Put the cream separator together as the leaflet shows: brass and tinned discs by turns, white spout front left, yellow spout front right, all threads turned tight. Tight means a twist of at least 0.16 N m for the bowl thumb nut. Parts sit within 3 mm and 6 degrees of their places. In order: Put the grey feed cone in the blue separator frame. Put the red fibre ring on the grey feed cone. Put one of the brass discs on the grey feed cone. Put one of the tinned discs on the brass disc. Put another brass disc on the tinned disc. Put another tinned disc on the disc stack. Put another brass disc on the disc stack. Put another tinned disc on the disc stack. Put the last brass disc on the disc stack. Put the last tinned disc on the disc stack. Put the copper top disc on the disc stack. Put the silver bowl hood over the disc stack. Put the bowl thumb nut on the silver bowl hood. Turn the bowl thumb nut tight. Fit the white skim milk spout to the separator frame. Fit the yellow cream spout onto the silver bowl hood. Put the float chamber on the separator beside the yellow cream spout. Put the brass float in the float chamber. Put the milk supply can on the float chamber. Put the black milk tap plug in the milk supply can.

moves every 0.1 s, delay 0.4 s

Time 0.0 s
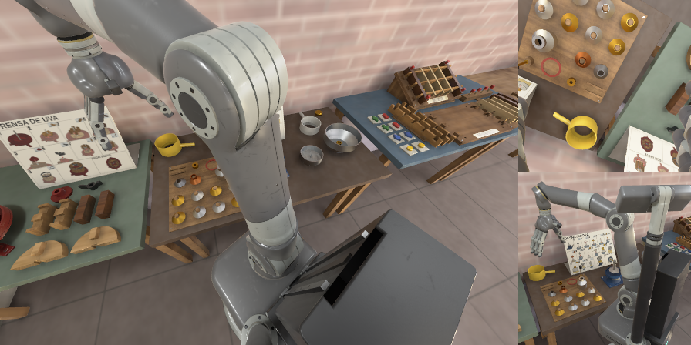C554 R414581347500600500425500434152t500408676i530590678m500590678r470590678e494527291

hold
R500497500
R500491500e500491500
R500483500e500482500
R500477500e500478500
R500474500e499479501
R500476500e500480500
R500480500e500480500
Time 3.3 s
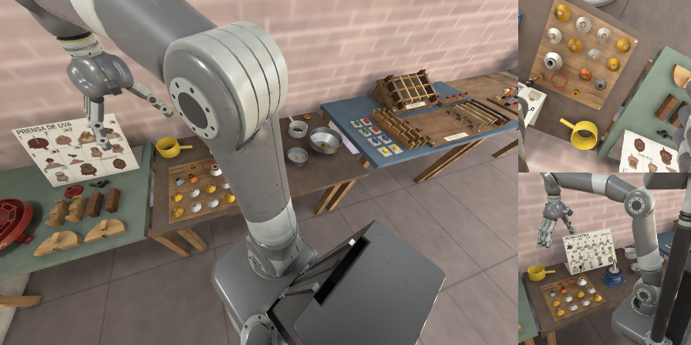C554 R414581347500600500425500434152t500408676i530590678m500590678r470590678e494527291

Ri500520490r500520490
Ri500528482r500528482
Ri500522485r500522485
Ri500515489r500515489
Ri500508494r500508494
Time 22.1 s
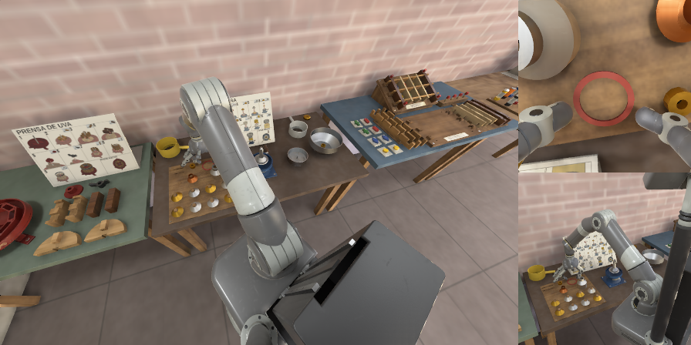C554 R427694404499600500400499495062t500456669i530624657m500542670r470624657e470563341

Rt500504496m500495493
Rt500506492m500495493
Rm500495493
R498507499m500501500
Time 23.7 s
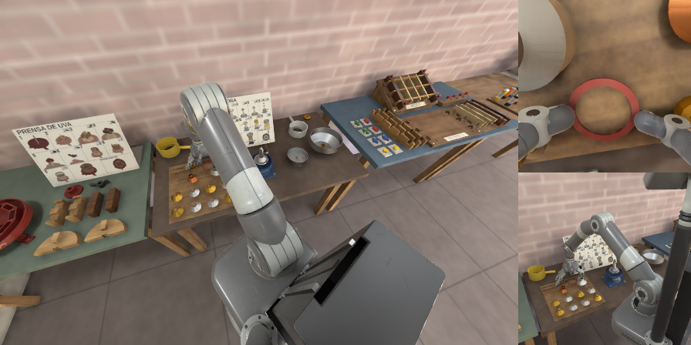C554 R427698405500600500400500495056t500459663i530611667m500539663r470611668e469565342

R500497499i500492505m500492498r500492505
R501491500
R501484500
R501476500500502499500
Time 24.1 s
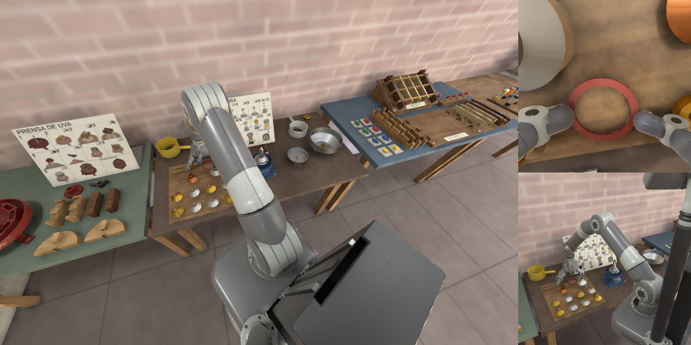C554 R427697405499600500400499495056t500458664i530605671m500538663r470605671e470564342

R501468500500506499500
R503460500500510499500
R507454499500514498500
R511452499499517497500
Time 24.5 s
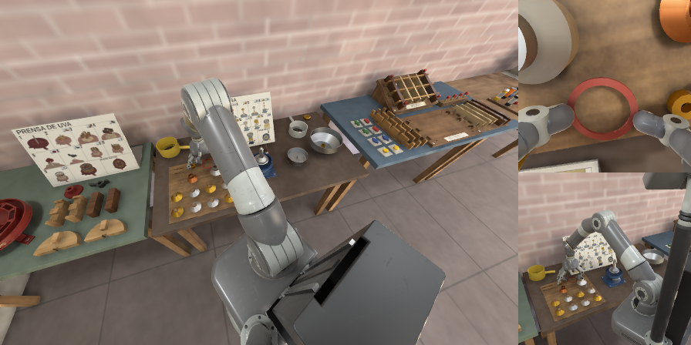C554 R427691404499600500400499496056t500458664i530599675m500538663r470599675e471561339

R515452499499518497500
R522455499499519498500
R529458498499519498500
R536465497498518497500
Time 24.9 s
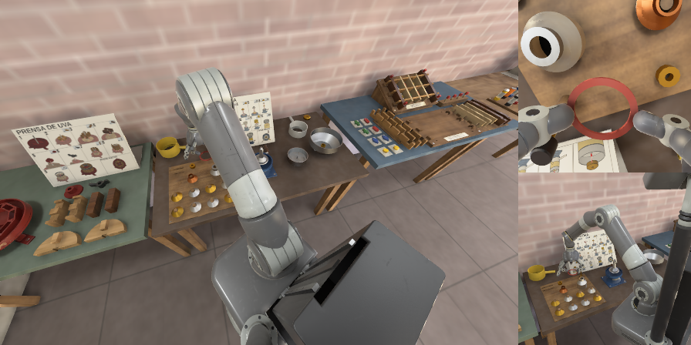C554 R430671404501600500401501516056t500458664i530599675m500538663r470598675e474552332

R542473497498518497500
R547481497498518498500
R550488496498518498500
R552494496498515498500
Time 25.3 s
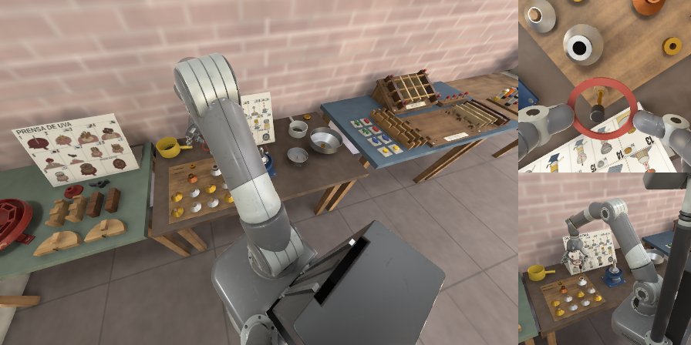C554 R442653403504600499410504543056t500458664i530599675m500538663r470598675e480543324

R552500496498509498500
R553503496499504499500
R553505496
R550506496
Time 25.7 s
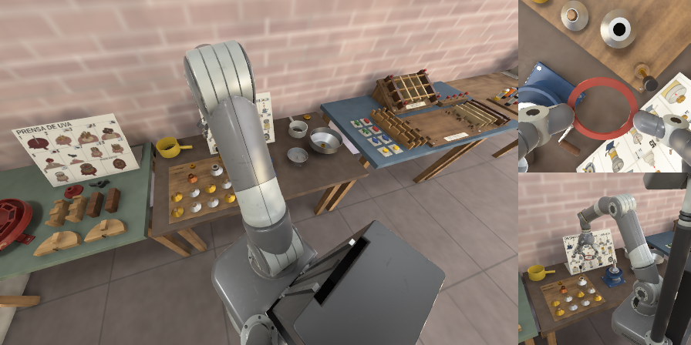C554 R464647402505600495424507565056t500458664i530599675m500538663r470598675e488537319

R546507496
R540505497
R533503497
R523502498
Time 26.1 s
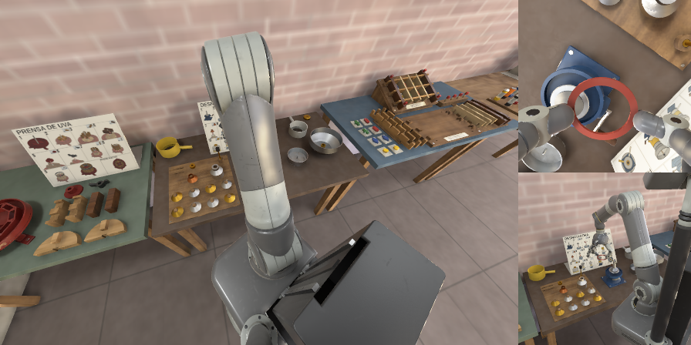C554 R490649400506600494427508568056t500458664i530599675m500538663r470598675e496535317

R515501499
R508500500
R503500500
hold
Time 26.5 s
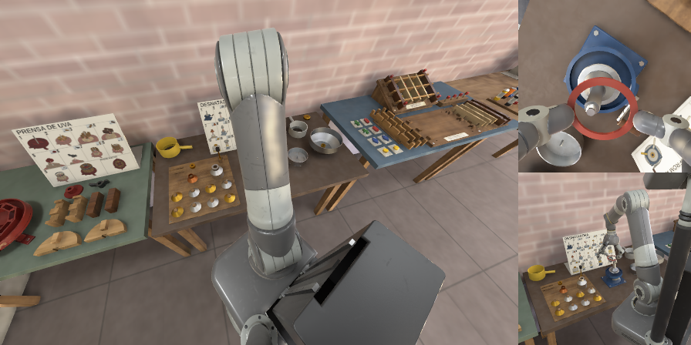C554 R502650399506600494427508568056t500458664i530599675m500538663r470598675e500534316

hold
R501502500501500500500
R501506500
R501511500501501501500e496502503
R501517500
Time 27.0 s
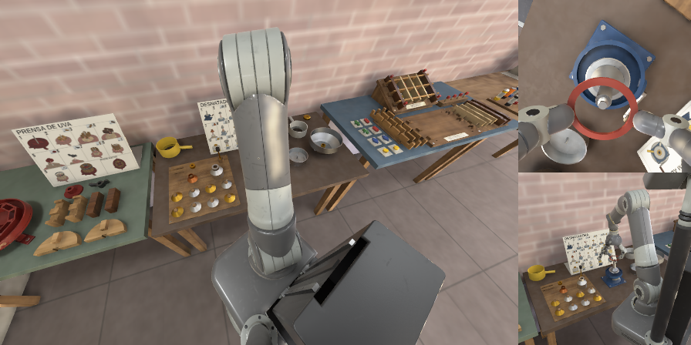C554 R504650398506600494427508568056t500458664i530599675m500538663r470598675e501533316

R500523500
R500527500
R500529500
R500528500
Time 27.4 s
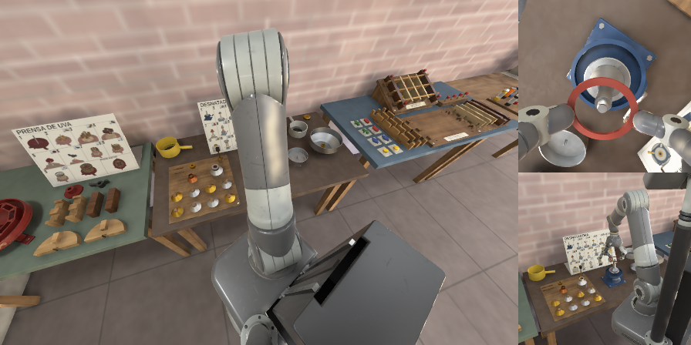C554 R505655399505600495427507568056t500458664i530599675m500538663r470598675e499534318

R500525500
R500522500
R500515500
R500509500t500505499m500494499r500500499
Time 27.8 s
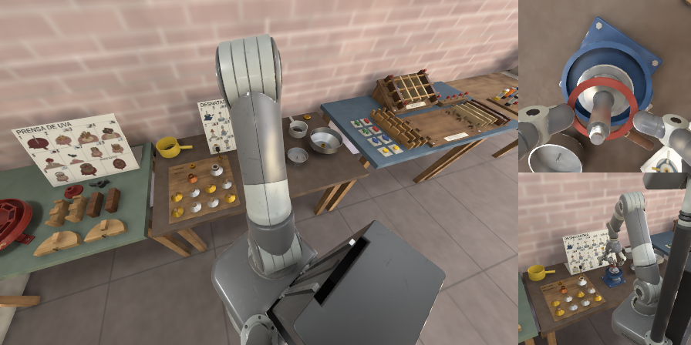C554 R504668399505600495427507568056t500458664i530599675m500538663r470598675e498538324

R500504499t500502500m500498500r500500499
Rt500499501m500501501r500501500
Rt500497504m500502504r500501500
Rt500496505m500504506
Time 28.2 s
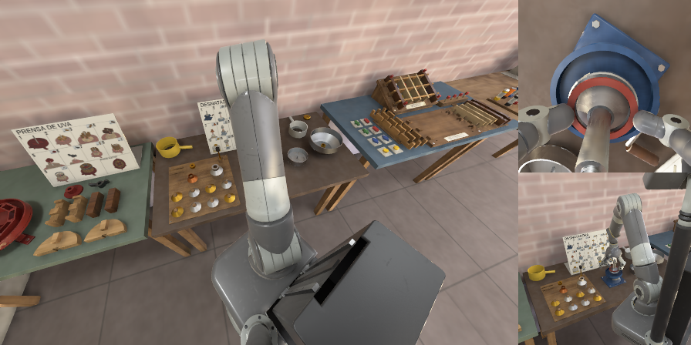C554 R504675399505600495427507568056t500458664i530599675m500538663r470598675e497541328

Rt500498503
Rm500505505
Rt500501500
Rm500507504
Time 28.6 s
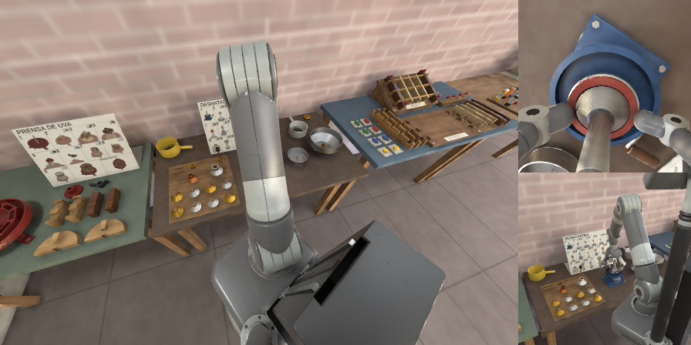C554 R504675399505600496427507568059t500456667i530599675m500538665r470599675e497540328

Rm500508504
Rt500499501m500509504
hold
Rm500510504
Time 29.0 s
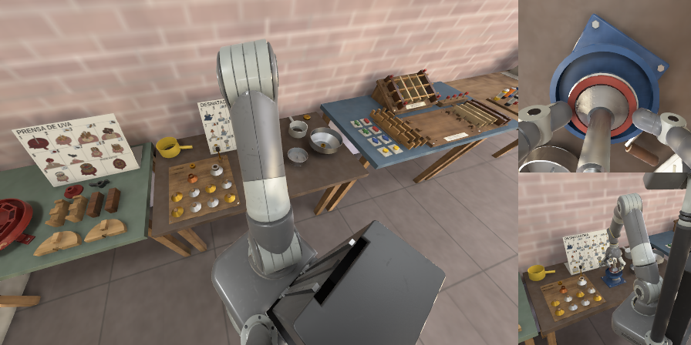C554 R504674399505600496427506568059t500456669i530599675m500538668r470599675e497540327

Rm500511504
Rm500512504
Rm500513504
R499502501m500513504
R499498501m500514504
R500492500t500501499i500510494m500501500r500510494
R501486499t500502499i500515491m500493499r500515491
R500488500500500500500i500515490m500491498r500520487
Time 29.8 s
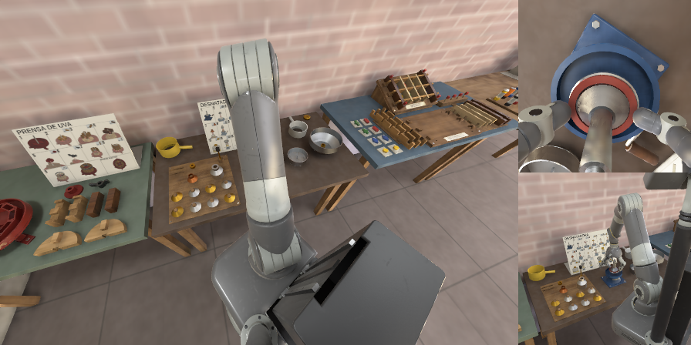C554 R504674399504600496427506568069t500454670i530599675m500546672r470599675e497540327

R499492501i500513490r500514490
Rt500501499i500511492r500510492
Ri500510492r500505495
Rm500499500
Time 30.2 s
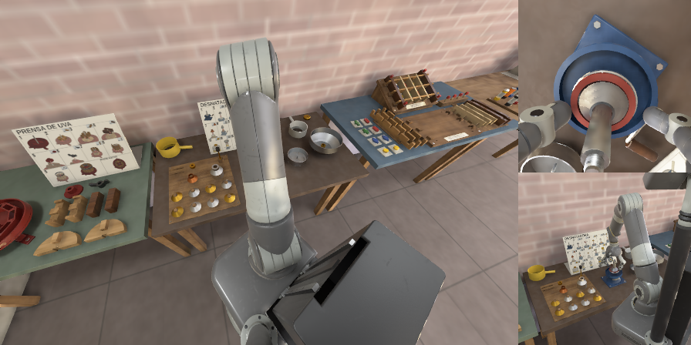C554 R504670399505600496427506568066t500455669i530611668m500545671r470612667e498538325

Ri500504497r500505496
hold
Rt500493505m500506504
Rt500477510m500517508
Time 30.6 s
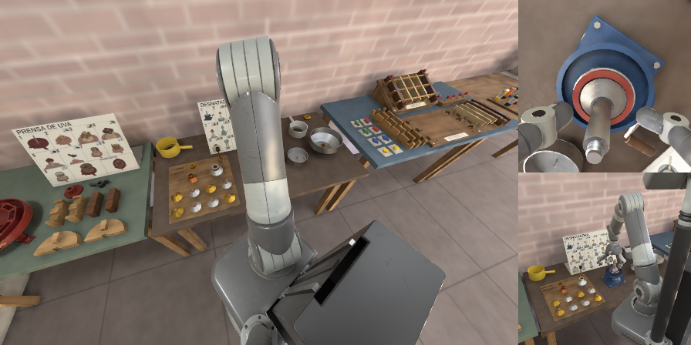C554 R504669399505600496427506568062t500457668i530622659m500542671r470618662e498538324

Rt500465510m500538509r500503497
Rt500458504m500536505r500503497
Rt500470499m500531499r500503497
Rt500482497r500504496
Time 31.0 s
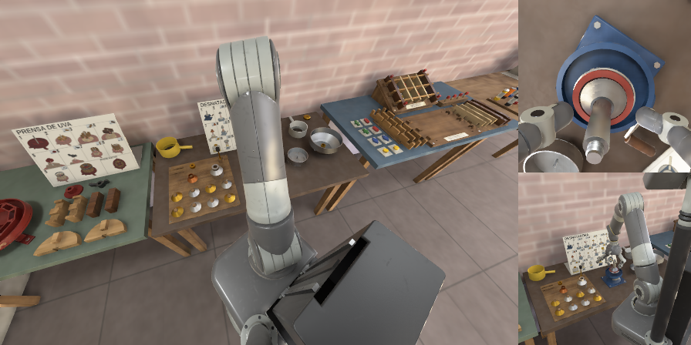C554 R504669399505600496427506568068t500453671i530625657m500545673r470622660e498538324

Rt500492497
hold
Rt500503499m500496500r500503497
R495500497t500511500m500488500
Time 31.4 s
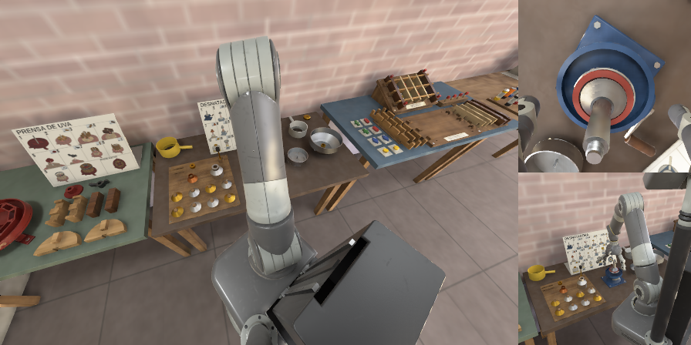C554 R504669399505600496427506568151t500412678i530625657m500586679r470621660e498538324

R488500494t500512500m500488500
R477499490t500511500m500489500
R467499486t500509500m500489500
R458499482501500501500t500507500m500489500
